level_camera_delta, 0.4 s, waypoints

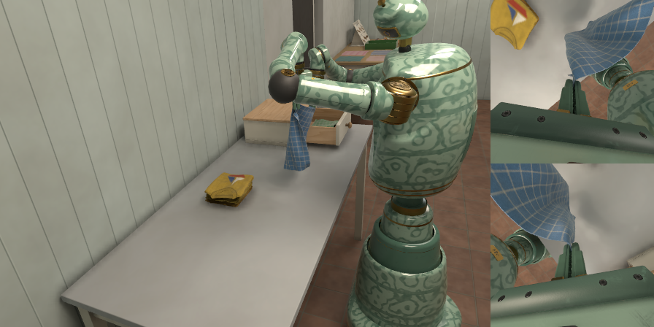R 232 478 1467, -19 97 -18, -70 0 71, 2. L 147 405 1288, 0 100 -2, 99 0 12, 2. Base. Camera 1558, -4 43 90, 100 9 0

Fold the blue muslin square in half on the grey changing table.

R501499501501498499503 L501500500500502500498 B500500500
